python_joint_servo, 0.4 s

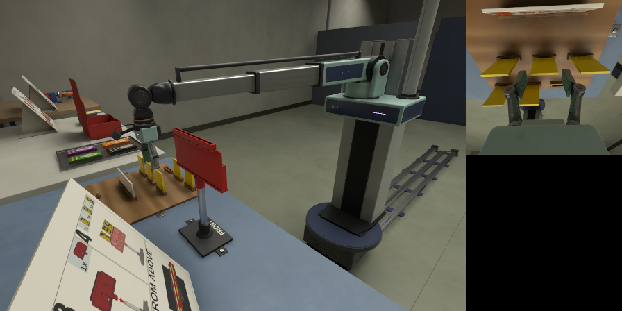R joints 14 88 275 277 0 -88 -14, 1033 -241 78, 0 0 -100, 0 -100 0, 64. Torso joints 658. Camera 1286 540 419, -57 -72 -39, -78 63 -3
arm.servo_j([0.240, 1.536, 0.275, 0.277, -0.002, -1.535, -0.243])
arm.gripper.move(0.064)
torso.move(0.658)

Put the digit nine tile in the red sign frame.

arm.gripper.move(0.037)
